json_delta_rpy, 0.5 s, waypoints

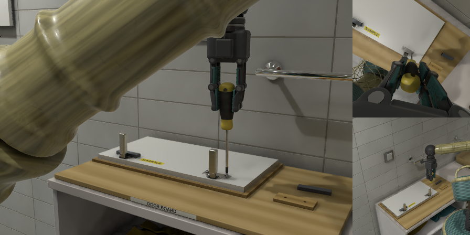R 624 -354 208, 0 0 -100, 14 -99 0, 30. Camera -139 -635 344, 87 46 -21, 47 -88 0

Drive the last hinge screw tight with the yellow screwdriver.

{"arm": {"position": {"x": 3.9, "y": -6.5, "z": 0.2}, "rotation": {"roll": 0.1, "pitch": -0.1, "yaw": 60.9}, "grip": 0.19}}
